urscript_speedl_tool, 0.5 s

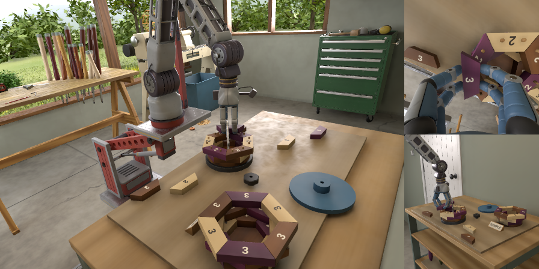R 67 370 814, -1 100 0, -16 0 -99, 28, tips 18 -23 146, 18 22 146, -18 21 146, -18 -23 146. Base. Camera 472, -4 43 90, 100 8 0

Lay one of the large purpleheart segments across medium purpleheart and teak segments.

speedl(in_tool([-0.001, -0.004, -0.024, 0.00, 0.00, -0.02]), a=5)
rq_move(168)
set_thumb([0.000, -0.021, 0.001])
set_index([0.000, 0.021, 0.002])
set_middle([0.000, 0.023, 0.002])
set_ring([0.000, -0.021, 0.002])
set_base([0.000, 0.000, 0.000])
